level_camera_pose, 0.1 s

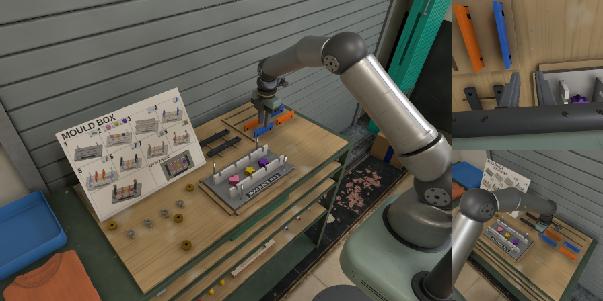R 148 691 993, 1 100 0, 66 -1 -76, 21. Camera 807, 0 64 77, 100 0 0
R537673498501600500566499424021

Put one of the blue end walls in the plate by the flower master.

R539677509500600500566500424021
